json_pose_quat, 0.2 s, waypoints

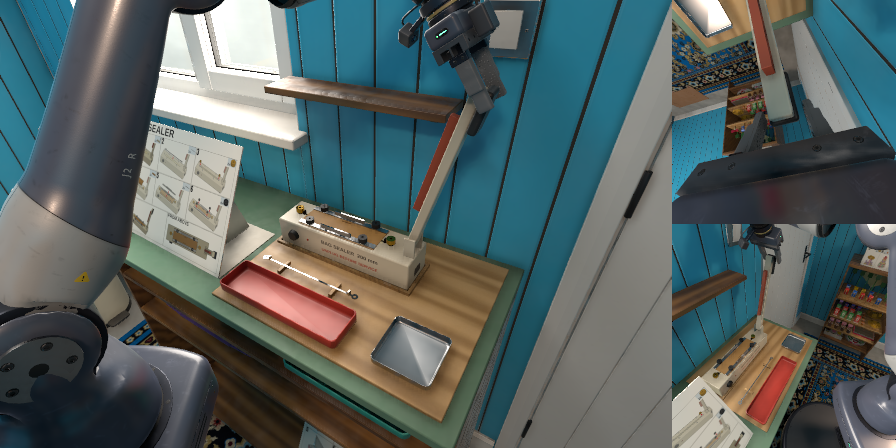R 383 -515 413, -31 -47 -83, 84 -55 0, 54. Base. Camera -168 -311 600, 81 4 -59, 1 -100 -6
{"arm": {"position": [0.383, -0.515, 0.413], "rotation": [0.140, 0.841, 0.455, -0.259], "gripper": 0.054}, "base": [0.000, 0.000, 0.000]}

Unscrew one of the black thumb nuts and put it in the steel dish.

{"arm": {"position": [0.387, -0.511, 0.415], "rotation": [0.138, 0.841, 0.456, -0.255]}}
